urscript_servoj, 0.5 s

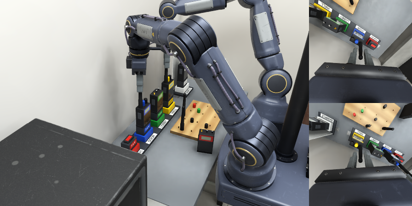R joints -10 27 9 83 -24 79 -6, 489 -151 249, 0 0 -100, -51 86 0, 22. L joints -12 33 19 79 -28 81 63, 490 77 248, 0 0 -100, -44 90 0, 22. Torso joints 540. Base. Camera 17 915 763, 38 -77 -52, -89 -45 1
servoj([-0.1786, 0.4670, 0.1594, 1.4404, -0.4102, 1.3757, -0.1029]) # right
rq_move(205) # right
servoj([-0.2136, 0.5777, 0.3367, 1.3819, -0.4958, 1.4123, 1.0973]) # left
rq_move(205) # left
set_torso([0.540])
set_base([0.000, 0.000, 0.0000])

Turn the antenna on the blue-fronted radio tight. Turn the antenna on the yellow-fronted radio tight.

servoj([-0.0250, 0.4829, 0.3824, 1.4425, -0.5031, 1.4084, -1.0889]) # right
servoj([-0.3597, 0.5588, 0.1092, 1.3823, -0.3823, 1.3757, 2.0731]) # left
